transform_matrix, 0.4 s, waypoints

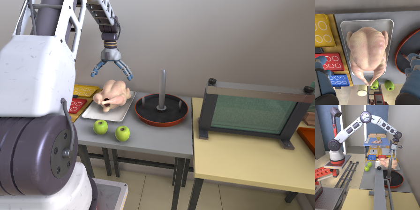R 906 109 137, -14 0 -99, 0 -100 0, 126, tips 18 -96 131, 18 95 133, -18 97 133, -18 -96 133. Base. Camera 116 -235 520, 83 11 -55, 15 -99 3
matrix: 0.990 -0.003 -0.140 0.906 -0.003 -1.000 0.002 0.109 -0.140 -0.002 -0.990 0.137; gripper: 0.126; thumb: 0.018 -0.096 0.131; index: 0.018 0.095 0.133; middle: -0.018 0.097 0.133; ring: -0.018 -0.096 0.133
base: 0.000 0.000 0.000

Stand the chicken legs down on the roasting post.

matrix: 0.990 0.005 -0.140 0.892 0.005 -1.000 0.001 0.107 -0.140 -0.002 -0.990 0.044; thumb: 0.018 -0.096 0.132; index: 0.018 0.096 0.132; middle: -0.018 0.097 0.132; ring: -0.018 -0.096 0.132
